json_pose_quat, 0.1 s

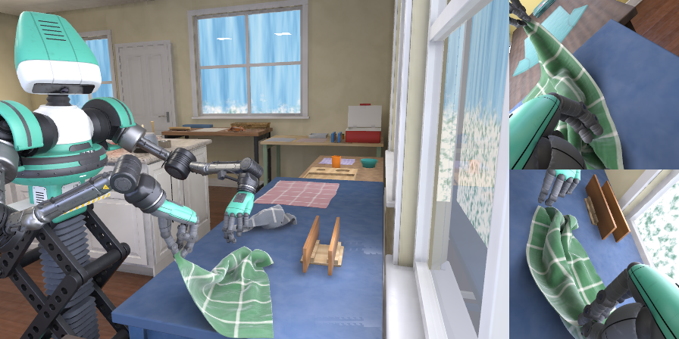R 558 -246 987, -1 1 -100, 58 81 0, 0, tips 14 39 124, 23 45 124, 6 50 125, -10 43 56, -22 42 51. L 556 92 893, -1 -1 -100, 8 100 -1, 38, tips 15 -20 124, 24 -73 125, 6 -73 125, -10 -40 66, -22 -39 60. Base. Camera 968 -935 1329, -31 93 -20, 95 31 -3
{"right": {"position": [0.558, -0.246, 0.987], "rotation": [0.005, -0.306, -0.952, -0.003], "gripper": 0.000, "thumb": [0.014, 0.039, 0.124], "index": [0.023, 0.045, 0.124], "middle": [0.006, 0.050, 0.125], "ring": [-0.010, 0.043, 0.056], "little": [-0.022, 0.042, 0.051]}, "left": {"position": [0.556, 0.092, 0.893], "rotation": [0.004, -0.042, -0.999, 0.005], "gripper": 0.038, "thumb": [0.015, -0.020, 0.124], "index": [0.024, -0.073, 0.125], "middle": [0.006, -0.073, 0.125], "ring": [-0.010, -0.040, 0.066], "little": [-0.022, -0.039, 0.060]}, "base": [0.000, 0.000, 0.000]}

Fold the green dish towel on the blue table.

{"right": {"thumb": [0.021, 0.079, 0.101], "index": [0.017, 0.029, 0.115], "middle": [0.004, 0.030, 0.113], "little": [-0.021, 0.042, 0.051]}, "left": {"position": [0.556, 0.091, 0.883], "rotation": [0.004, -0.051, -0.999, 0.005], "index": [0.024, -0.073, 0.126], "little": [-0.021, -0.039, 0.060]}}
